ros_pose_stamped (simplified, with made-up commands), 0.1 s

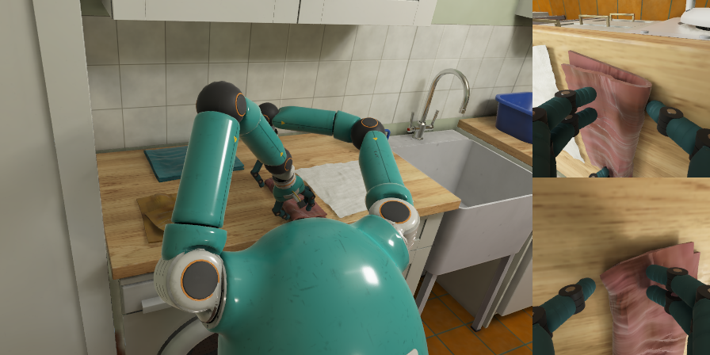R 590 -218 32, -1 -18 -98, -5 -98 18, 50, tips 0 -34 145, 12 32 146, -12 33 147. L 408 -206 35, 18 -47 -86, 9 88 -47, 49, tips 0 34 145, 12 -32 147, -12 -32 147. Camera -459 416 738, 75 -44 -49, -45 -89 10
right_pose: {position: {x: 0.5898, y: -0.2183, z: 0.0317}, orientation: {x: 0.996, y: -0.027, z: 0.000, w: 0.088}}
right_gripper: {position: 0.0498}
right_thumb: {thumb_x: 0.0000, thumb_y: -0.0344, thumb_z: 0.1453}
right_index: {index_x: 0.0115, index_y: 0.0322, index_z: 0.1464}
right_middle: {middle_x: -0.0115, middle_y: 0.0330, middle_z: 0.1466}
left_pose: {position: {x: 0.4081, y: -0.2062, z: 0.0354}, orientation: {x: 0.025, y: 0.965, z: -0.244, w: 0.097}}
left_gripper: {position: 0.0489}
left_thumb: {thumb_x: 0.0000, thumb_y: 0.0340, thumb_z: 0.1455}
left_index: {index_x: 0.0115, index_y: -0.0322, index_z: 0.1467}
left_middle: {middle_x: -0.0115, middle_y: -0.0318, middle_z: 0.1468}

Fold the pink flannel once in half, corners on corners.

right_pose: {position: {x: 0.5902, y: -0.2161, z: 0.0347}, orientation: {x: 0.996, y: -0.027, z: -0.001, w: 0.088}}
right_gripper: {position: 0.0502}
right_thumb: {thumb_x: 0.0000, thumb_y: -0.0347, thumb_z: 0.1455}
right_index: {index_x: 0.0115, index_y: 0.0329, index_z: 0.1461}
right_middle: {middle_x: -0.0115, middle_y: 0.0327, middle_z: 0.1467}
left_pose: {position: {x: 0.4082, y: -0.2030, z: 0.0394}, orientation: {x: 0.024, y: 0.965, z: -0.244, w: 0.097}}
left_gripper: {position: 0.0505}
left_thumb: {thumb_x: 0.0000, thumb_y: 0.0343, thumb_z: 0.1454}
left_index: {index_x: 0.0115, index_y: -0.0331, index_z: 0.1467}
left_middle: {middle_x: -0.0115, middle_y: -0.0333, middle_z: 0.1471}
